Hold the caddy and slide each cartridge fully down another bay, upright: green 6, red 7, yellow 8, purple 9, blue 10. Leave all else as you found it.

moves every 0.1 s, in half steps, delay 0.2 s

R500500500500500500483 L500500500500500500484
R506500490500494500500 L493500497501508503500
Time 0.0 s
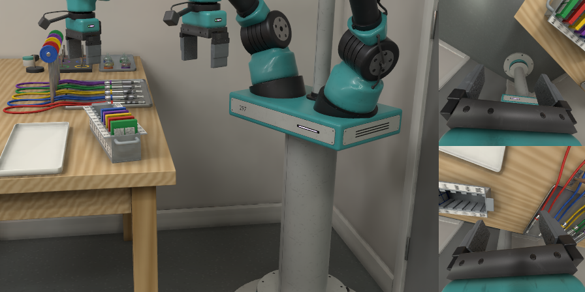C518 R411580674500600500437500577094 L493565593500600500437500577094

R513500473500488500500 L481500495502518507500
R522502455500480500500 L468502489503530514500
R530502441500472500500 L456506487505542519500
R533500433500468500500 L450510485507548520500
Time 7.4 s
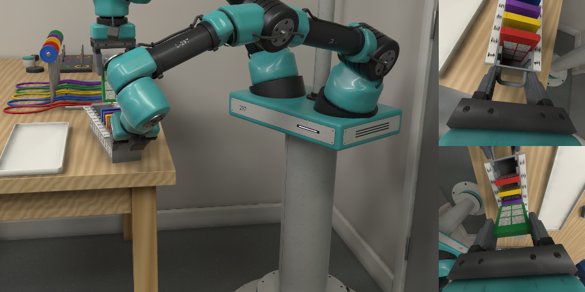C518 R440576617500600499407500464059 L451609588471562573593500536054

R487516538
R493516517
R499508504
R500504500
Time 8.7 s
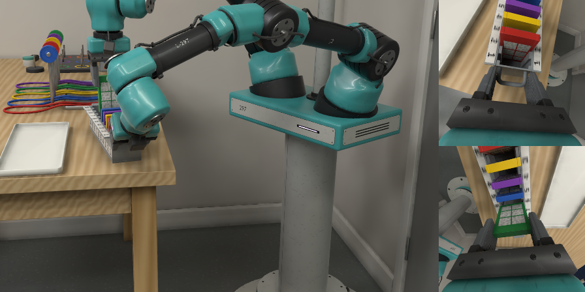C518 R436587629500600500407500464059 L451609588471562573593500536054

R500516500
R500506500
hold
hold
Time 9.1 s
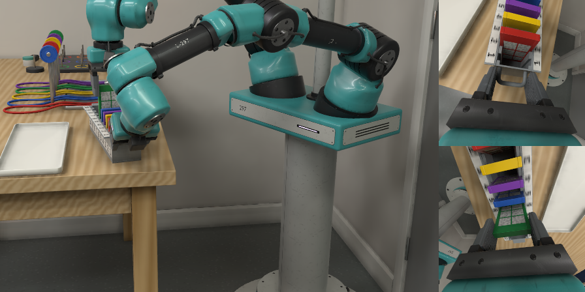C518 R436592629500600500407500464059 L451609588471562573593500536054

hold
R500518500
R500538500
R500552500
R500552500
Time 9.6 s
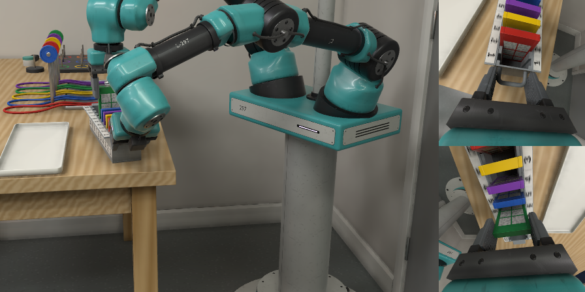C518 R436594629500600500407500464059 L451609588471562573593500536054

R500542500
R500524500
R500512500
hold
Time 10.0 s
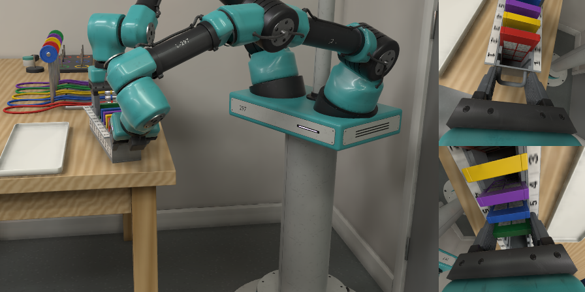C518 R436604629500600500407500464059 L451609588471562573593500536054

hold
R500502500500500500514
hold
hold
hold
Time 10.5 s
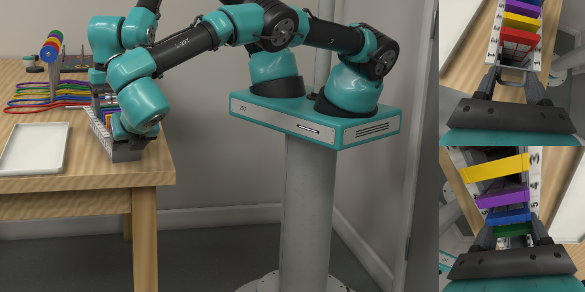C518 R436605629500600500407500464062 L451609588471562573593500536054

R501490498
R501474496
R507462481
R518456455
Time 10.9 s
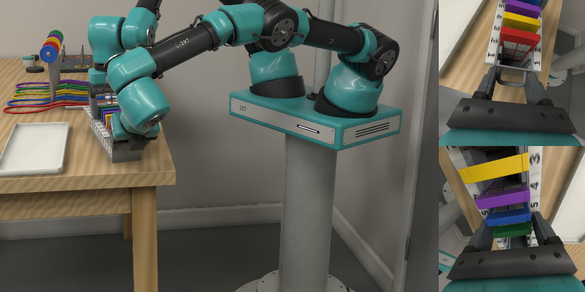C518 R436604629500600500407500464073 L451609588471562573593500536054

R527466431
R534484414
R534508414
R530528424
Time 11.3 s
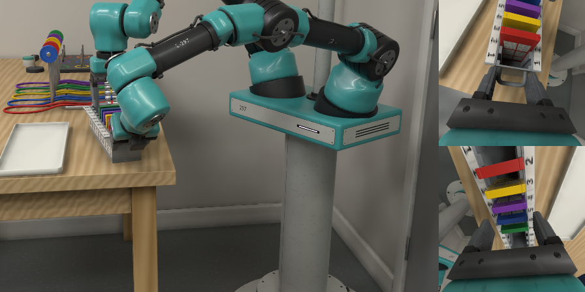C518 R439596620500600500407500464073 L451609588471562573593500536054

R519538445
R508538473
R503528493
R501512498
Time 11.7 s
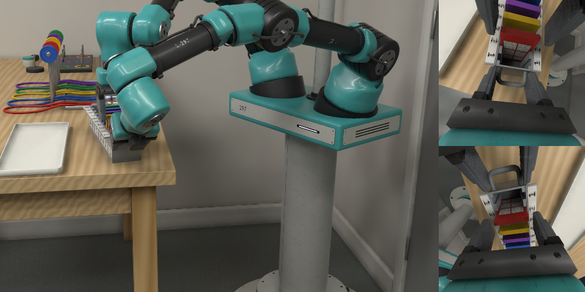C518 R445600604500600500407500464073 L451609588471562573593500536054

R500504500
hold
hold
hold
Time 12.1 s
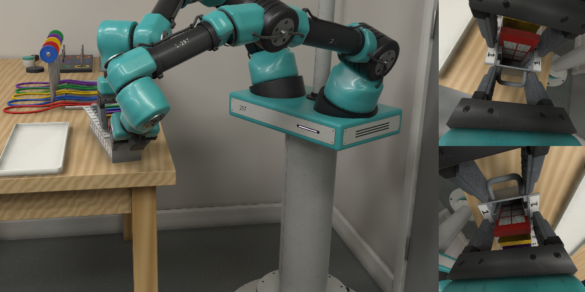C518 R446604602500600500407500464073 L451609588471562573593500536054

R500500500500500500460
R500500500500500500460
R500500500500500500460
R500500500500500500460
R500500500500500500490
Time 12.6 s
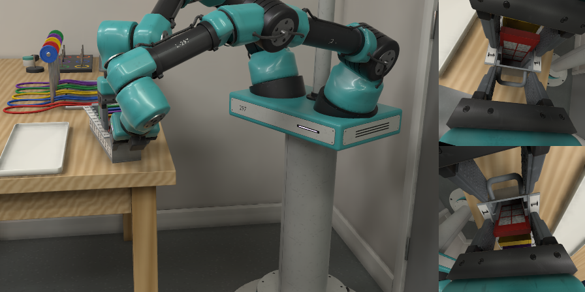C518 R446604603500600500407500464060 L451609588471562573593500536054

R500500500500500500490
R500494500500500500490
R500482500
R500466500
R500452500
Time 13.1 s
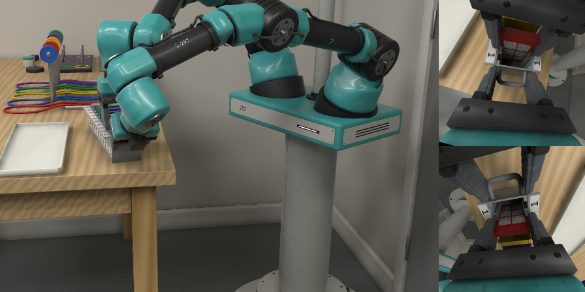C518 R446604603500600500407500464059 L451609588471562573593500536054

R500438500
R500430500
R498422506
R493418519
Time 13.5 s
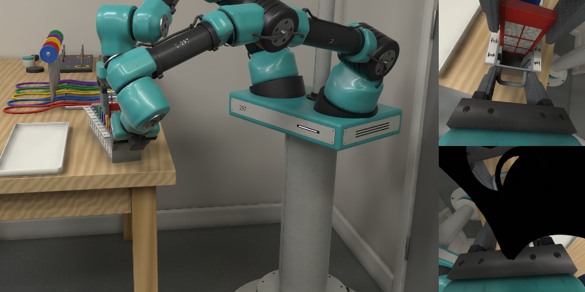C518 R446594603500600500407500464059 L451609588471562573593500536054

R482432540
R474462567
R467484584
R465494587
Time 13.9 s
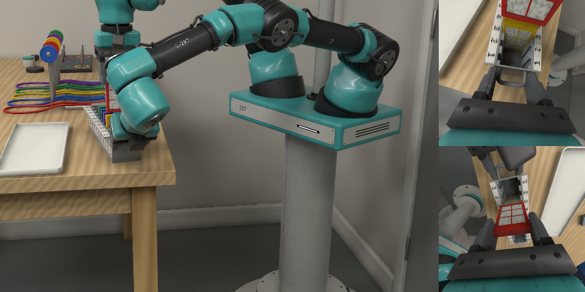C518 R444578607500600500407500464059 L451609588471562573593500536054

R467500584
R469504578
R476510561
R485516537
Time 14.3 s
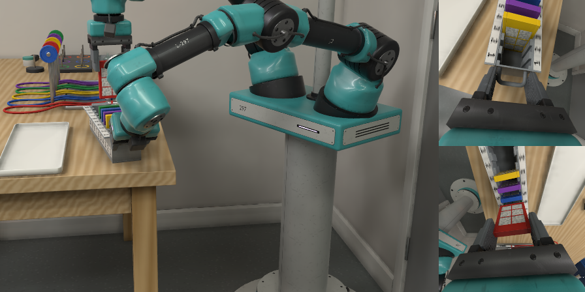C518 R437576626500600500407500464059 L451609588471562573593500536054

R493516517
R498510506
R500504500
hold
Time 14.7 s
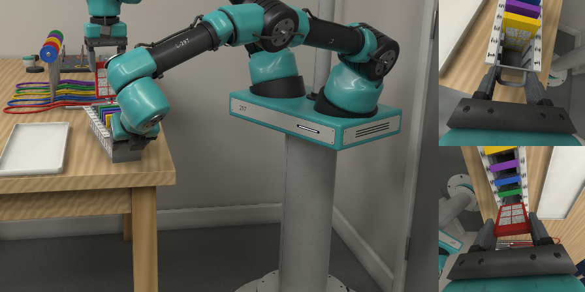C518 R433579635500600500407500464059 L451609588471562573593500536054

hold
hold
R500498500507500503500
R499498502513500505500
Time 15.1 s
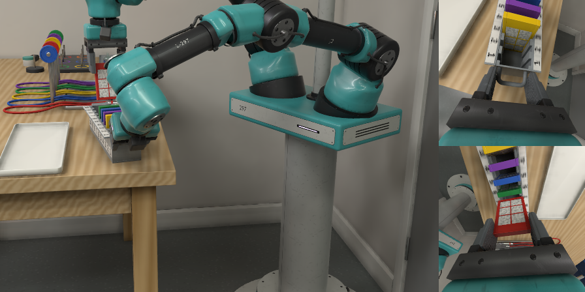C518 R433579635500600500407500464059 L451609588471562573593500536054

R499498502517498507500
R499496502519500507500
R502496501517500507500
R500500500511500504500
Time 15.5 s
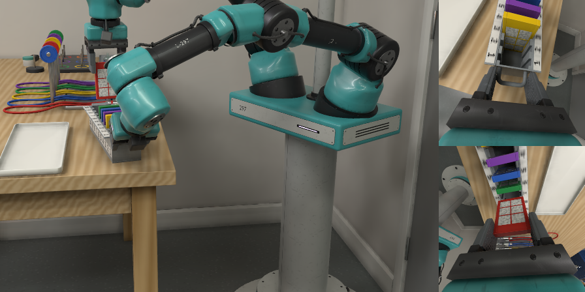C518 R433579636496599510407500463059 L451609588471562573593500536054

R500502500
hold
hold
R499520504
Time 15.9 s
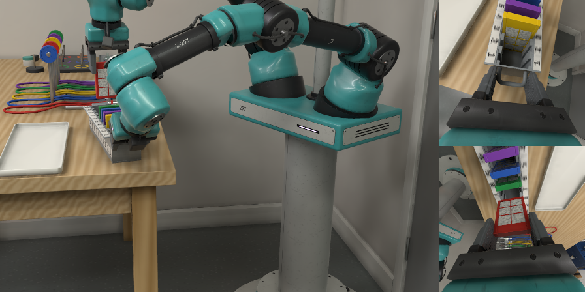C518 R433579636494598517407500464059 L451609588471562573593500536054

R499538508
R498544506
R499538502
R500534500
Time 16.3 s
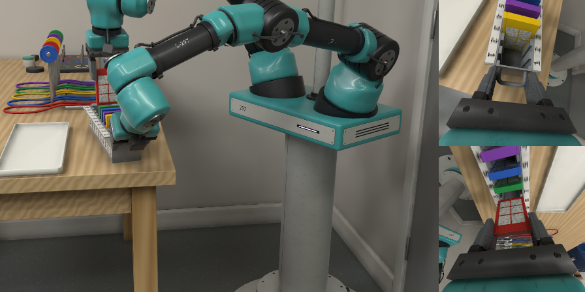C518 R433584637494598517407500464059 L451609588471562573593500536054

R500528500
R500516500
hold
hold
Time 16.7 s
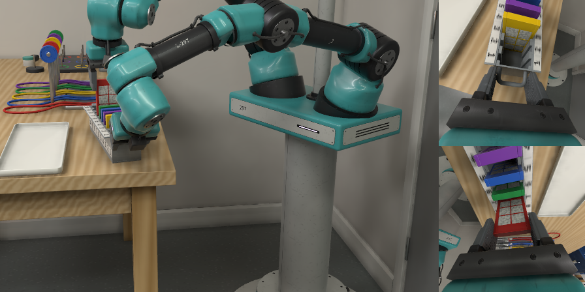C518 R433589637493598517407500464059 L451609588471562573593500536054

R500502500
R500494500
R500488500
R500484500
R500490500
R500494500
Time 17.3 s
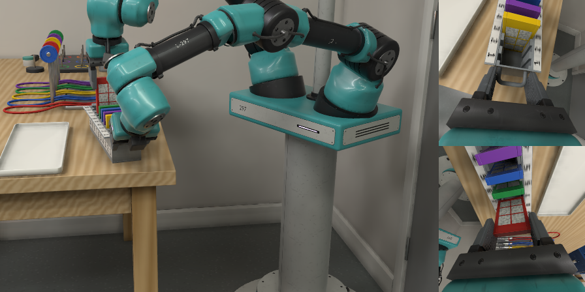C518 R433588637494598517407500464059 L451609588471562573593500536054

hold
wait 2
R501502498
R501504496498500499500
R501508496
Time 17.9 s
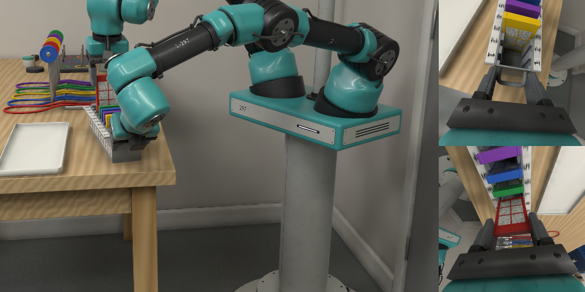C518 R433587637494598517407500464059 L451609588471562573593500536054

R500510500
R500516500
R500518500
R500514500
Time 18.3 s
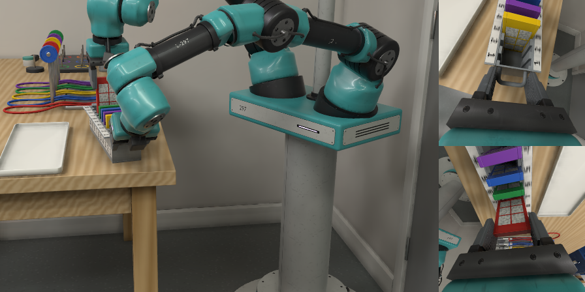C518 R433588636494599516407500464059 L451609588471562573593500536054

hold
hold
hold
R500518500
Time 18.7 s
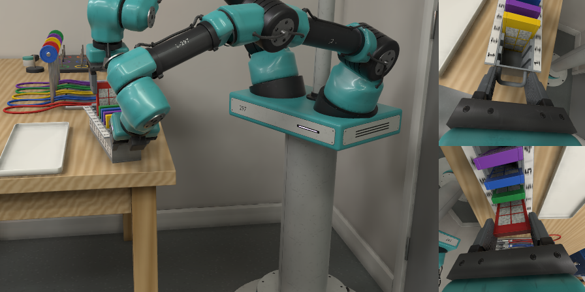C518 R433591636494599516407500464059 L451609588471562573593500536054

R500540500
R500550500
R500548500
R500540500
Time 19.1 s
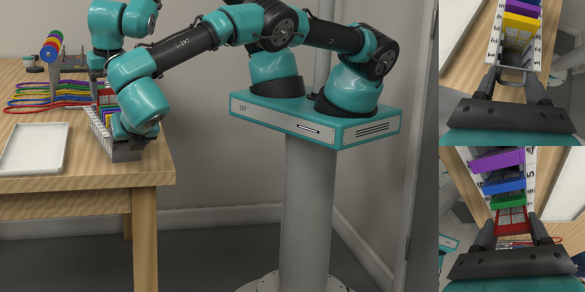C518 R433597636494599516407500464059 L451609588471562573593500536054

R500526500
R500512500
R500504500
hold
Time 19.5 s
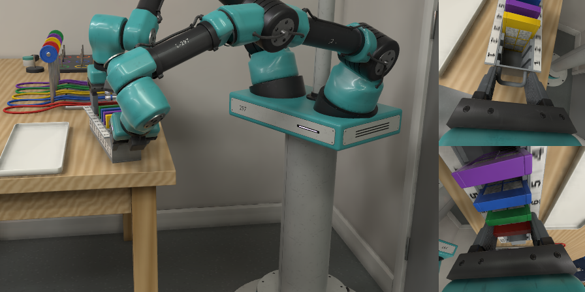C518 R433604636494599516407500464059 L451609588471562573593500536054

hold
R500500500499500502514
hold
R500500500500500500500
hold
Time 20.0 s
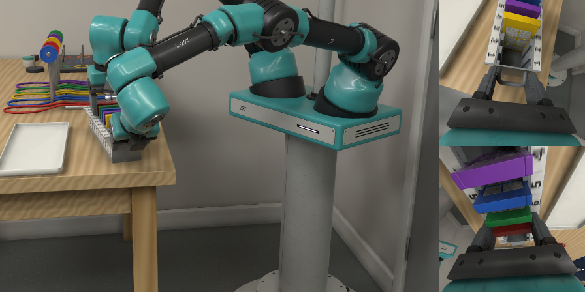C518 R433604636493599516407499464068 L451609588471562573593500536054

R501492498
R501476496
R508464480498500499500
R517460453494500498500
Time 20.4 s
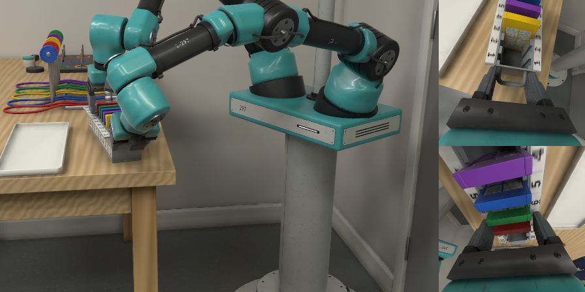C518 R433603636493599516407500464073 L451609588471562573593500536054

R529468427491500496500
R535486413487500495500
R532510414485500494500
R528530425485500494500
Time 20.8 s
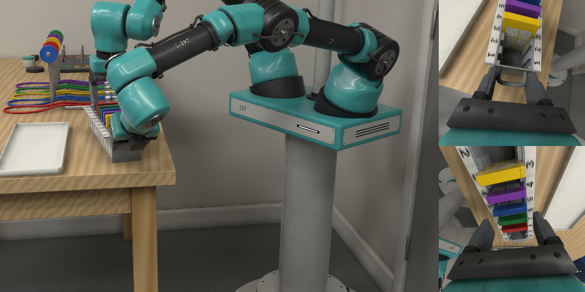C518 R438596624495599511407500464073 L451609588471562573593500536054

R519538447489498496500
R511536472493498497500
R504526491494500498500
R500514500
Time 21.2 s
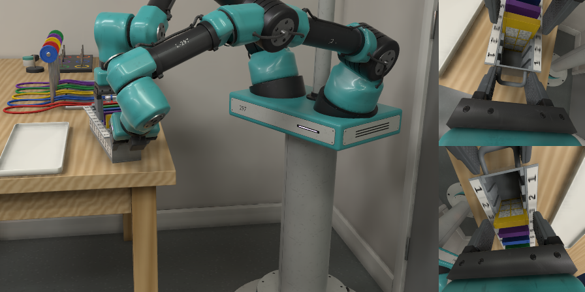C518 R443602610499600502407500463073 L451609588471562573593500536054

hold
hold
R500500500
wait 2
R500500500500500500460
R500500500500500500460
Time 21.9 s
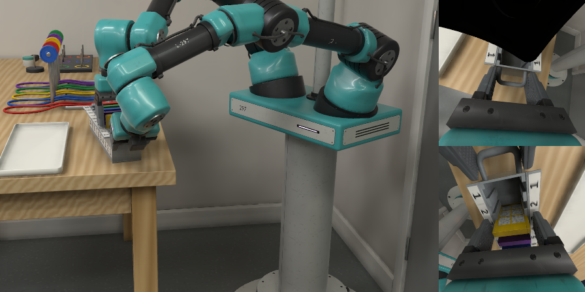C518 R443604609500600500407500464073 L451609588471562573593500536054

R500500500500500500460
R500500500500500500460
R500500500500500500490
R500500500500500500490
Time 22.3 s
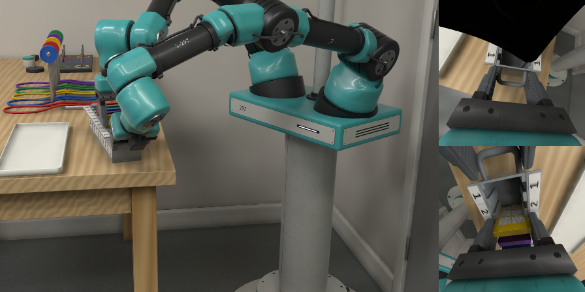C518 R443604609500600500407500463059 L451609588471562573593500536054

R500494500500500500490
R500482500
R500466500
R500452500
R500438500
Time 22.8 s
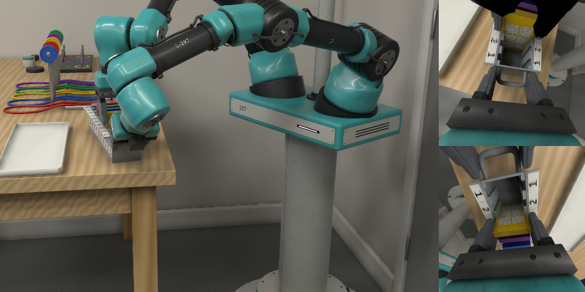C518 R443602609500600500407500464059 L451609588471562573593500536054

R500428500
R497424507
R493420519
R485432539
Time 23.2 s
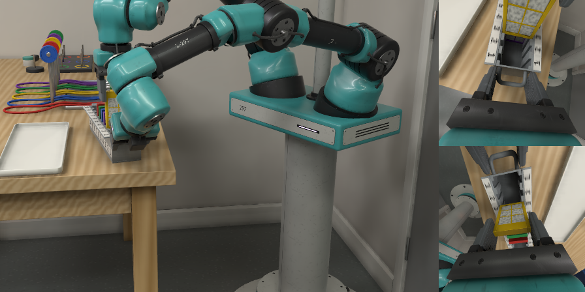C518 R443588609500600500407500463059 L451609588471562573593500536054

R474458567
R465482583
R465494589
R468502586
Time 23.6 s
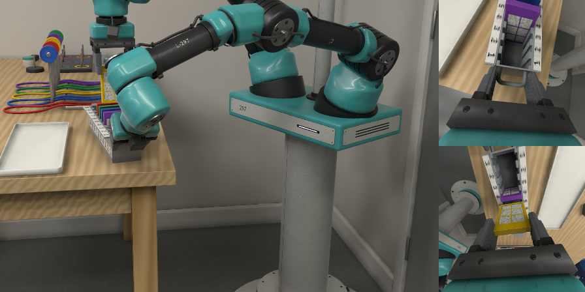C518 R439576621500600500407500464059 L451609588471562573593500536054

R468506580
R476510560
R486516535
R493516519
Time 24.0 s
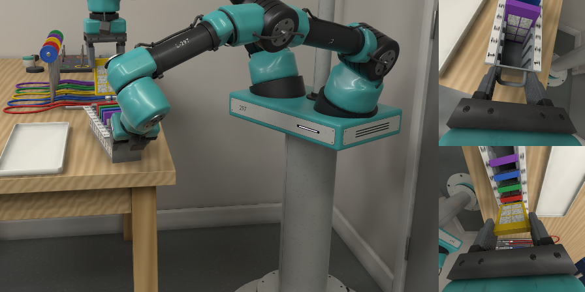C518 R432576639500600500407500464059 L451609588471562573593500536054

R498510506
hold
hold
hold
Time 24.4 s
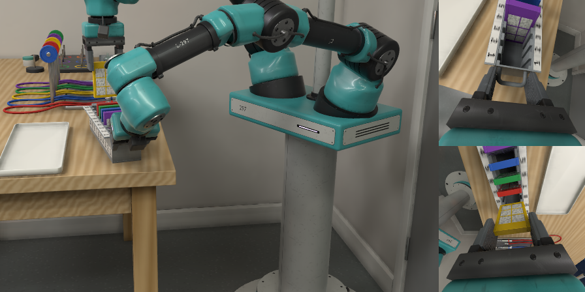C518 R430579642500600500407500464059 L451609588471562573593500536054

R501516498
R501532498
R500538500
R500536500
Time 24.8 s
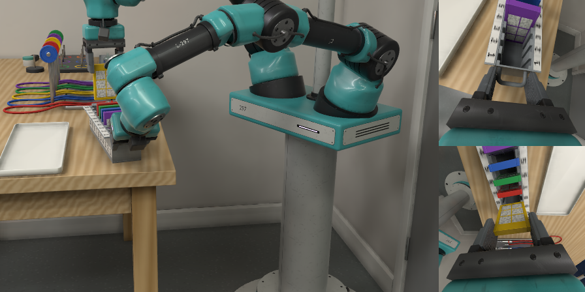C518 R431582642500600500407500463059 L451609588471562573593500536054

R500534500500502500500
R500528500
R500514500
hold
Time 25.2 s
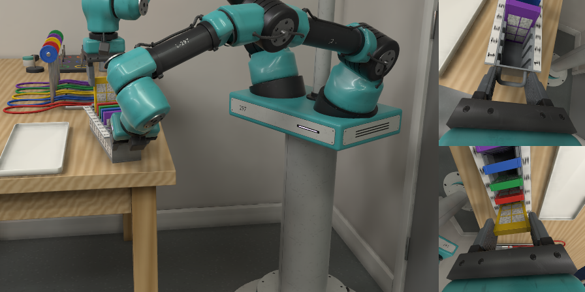C518 R431589642500600500407500464059 L451609588471562573593500536054

hold
R500520500
R500540500
R500550500
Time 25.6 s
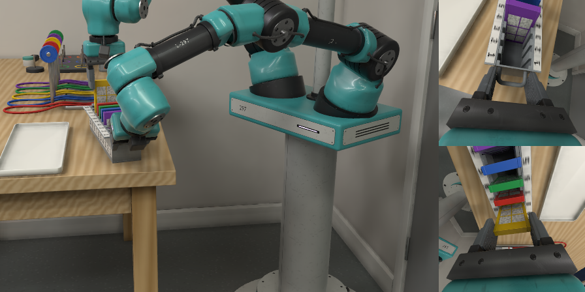C518 R431591642500600500407500464059 L451609588471562573593500536054

R500548500
R500540500
R500526500
R500512500
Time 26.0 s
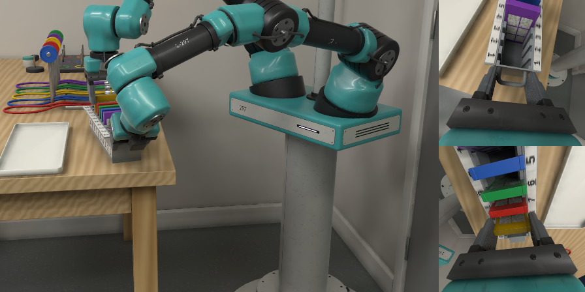C518 R431601642500600500407500464059 L451609588471562573593500536054

hold
hold
R500502500500500500514
hold
hold
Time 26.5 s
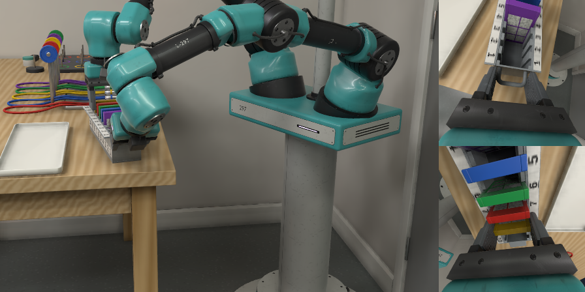C518 R431604642500600500407500464059 L451609588471562573593500536054

hold
R501490498
R502476494
R509466478
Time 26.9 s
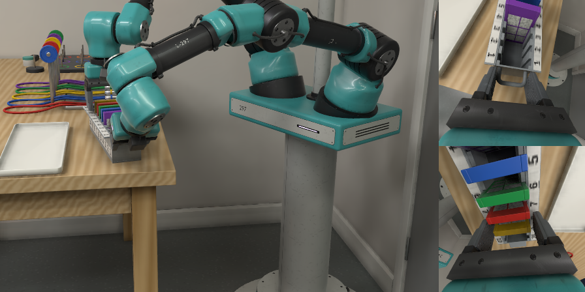C518 R431604642500600500407500464073 L451609588471562573593500536054

R519462452
R528472429
R532488418
R532510418
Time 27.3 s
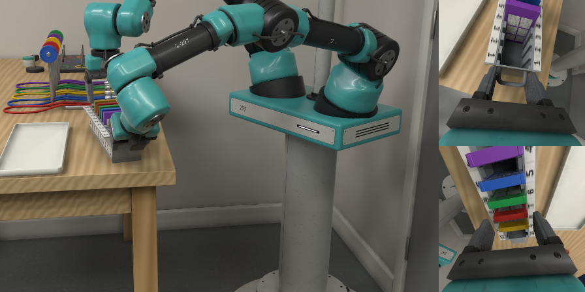C518 R433597636500600500407500464073 L451609588471562573593500536054

R529530427500498500500
R519540452
R510536474
R502524490
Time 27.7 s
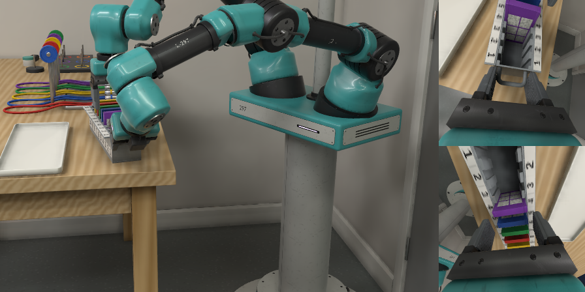C518 R439599619500600500407500464073 L451609588471562573593500536054

R501512498
R500506500
hold
hold
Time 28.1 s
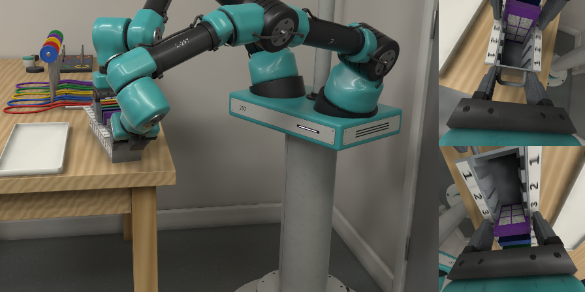C518 R441604616500600500407500463073 L451609588471562573593500536054

hold
R500500500500500500460
R500500500500500500460
R500500500500500500460
R500500500500500500460
